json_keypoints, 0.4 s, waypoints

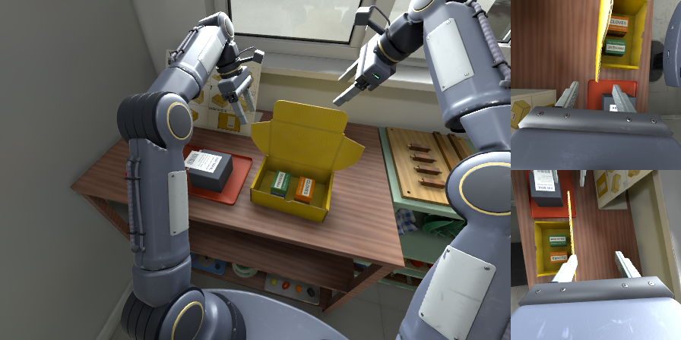R 613 -20 327, 24 47 -85, 97 -2 26, 72. L 579 228 225, -4 -35 -94, -100 2 4, 64. Base. Head 18 48. Camera 49 26 598, 63 21 -74, 32 -95 0
{"right": {"points": [584.0, -76.2, 428.9, 568.1, -18.8, 314.9, 657.2, -20.7, 339.0]}, "left": {"points": [583.3, 270.3, 336.8, 536.6, 228.9, 226.0, 620.7, 227.4, 223.1]}, "base": [0.0, 0.0, 0.000], "head": [0.322, 0.836]}

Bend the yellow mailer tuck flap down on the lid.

{"right": {"points": [582.0, -75.9, 417.2, 566.3, -18.3, 303.3, 655.3, -20.3, 327.4]}, "left": {"points": [583.5, 269.7, 336.8, 537.0, 228.5, 225.9, 621.1, 227.0, 223.1]}, "head": [0.319, 0.836]}
